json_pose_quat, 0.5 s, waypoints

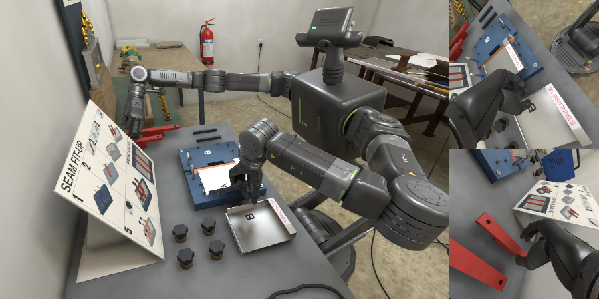R 739 -255 871, 40 0 -91, -8 100 -3, 40, tips 15 19 124, 23 74 125, 6 74 125, -10 41 66, -21 39 59. L 433 197 857, 0 33 -95, 0 95 33, 14, tips 15 -33 124, 24 -62 125, 6 -61 125, -10 -40 66, -21 -39 59. Base. Camera 677 658 1353, -28 -79 -55, -95 32 2
{"right": {"position": [0.739, -0.255, 0.871], "rotation": [0.206, -0.040, 0.978, -0.006], "gripper": 0.040, "thumb": [0.015, 0.019, 0.124], "index": [0.023, 0.074, 0.125], "middle": [0.006, 0.074, 0.125], "ring": [-0.010, 0.041, 0.066], "little": [-0.021, 0.039, 0.059]}, "left": {"position": [0.433, 0.197, 0.857], "rotation": [0.001, -0.002, -0.986, -0.165], "gripper": 0.014, "thumb": [0.015, -0.033, 0.124], "index": [0.024, -0.062, 0.125], "middle": [0.006, -0.061, 0.125], "ring": [-0.010, -0.040, 0.066], "little": [-0.021, -0.039, 0.059]}, "base": [0.000, 0.000, 0.000]}

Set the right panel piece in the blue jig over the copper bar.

{"right": {"position": [0.740, -0.256, 0.863], "rotation": [0.209, -0.040, 0.977, -0.007], "middle": [0.006, 0.075, 0.125], "little": [-0.021, 0.040, 0.059]}, "left": {"position": [0.432, 0.198, 0.857], "thumb": [0.015, -0.032, 0.124], "ring": [-0.010, -0.040, 0.065]}}
